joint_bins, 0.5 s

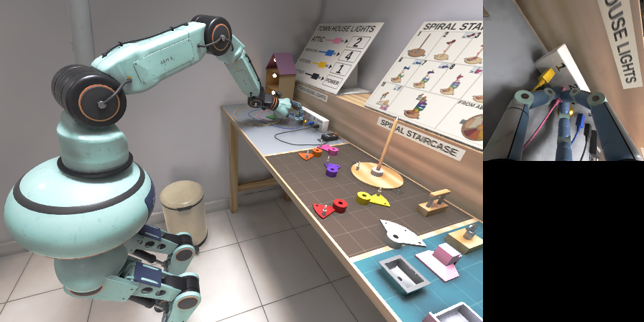R joints -30 57 73 56 -38 19, 720 307 34, 91 -2 -41, 18 -87 46, 3, tips 0 -13 145, 2 1 140, -11 8 145. Torso joints 210. Base. Camera 131 -600 391, 27 82 -51, 95 -30 1

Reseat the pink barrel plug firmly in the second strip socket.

128 127 130 127 127 129 37 128 134 124 122 124 121 136 126 121 128 128 128 128
